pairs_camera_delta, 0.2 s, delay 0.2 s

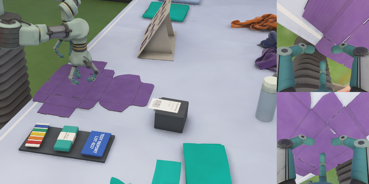R -243 -47 1608, -3 86 51, -100 -2 -2, 46, tips 0 -31 133, 26 16 133, -27 15 133. L -344 -173 1852, -6 92 39, 82 27 -50, 46, tips 0 31 133, 27 -15 133, -26 -15 133. Base. Camera 1656, 3 -86 -51

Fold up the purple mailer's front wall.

R: position x=+0 y=+1 z=-1 rotation rx=+0.0 ry=+0.2 rz=-0.1 grip=+5 thumb thumb_x=+0 thumb_y=-2 thumb_z=+2 index index_x=+5 index_y=+2 index_z=+4 middle middle_x=-4 middle_y=+3 middle_z=+4 | L: position x=+0 y=+0 z=-1 rotation rx=+0.1 ry=+0.0 rz=+0.0 grip=-1 thumb thumb_x=+0 thumb_y=+0 thumb_z=+0 index index_x=+0 index_y=+0 index_z=+0 middle middle_x=+0 middle_y=+0 middle_z=+0 | base forward=+0 left=+0 turn_left=+0.0
